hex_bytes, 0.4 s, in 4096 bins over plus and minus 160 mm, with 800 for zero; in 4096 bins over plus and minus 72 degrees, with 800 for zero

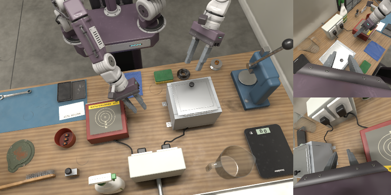R -76 880 395, 42 86 -30, -90 38 -18, 36. L 143 704 495, -31 82 -48, -60 23 76, 46. Camera 1016, -4 89 45, 100 5 0

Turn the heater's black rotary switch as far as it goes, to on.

435A2967F58F63B81EC078017FD803800800800952
